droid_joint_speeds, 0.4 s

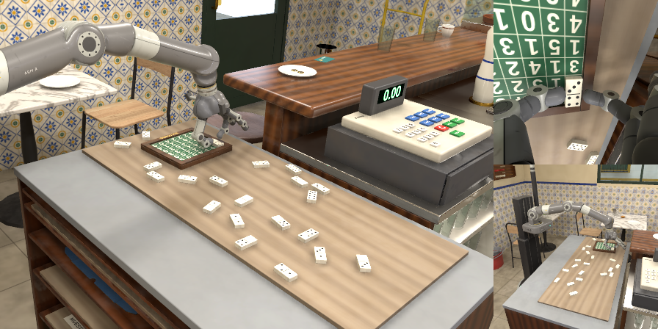R joints -16 70 -10 40 -8 67 -25, 864 184 43, 23 4 -97, 93 27 23, 23, tips 0 -26 158, 30 112 167, 0 21 160, -30 111 167. Torso joints 827. Base. Camera 80 -1200 738, 49 75 -44, 85 -52 7

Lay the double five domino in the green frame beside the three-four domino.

[0.01, -0.03, 0.00, -0.01, -0.03, 0.05, -0.06, 0.84, 0.000, -0.001, -0.002, 0.000, 0.025, -0.020, 0.000, 0.005, 0.000, 0.000, 0.021, -0.015, 0.000, 0.000, 0.000, 0.000]
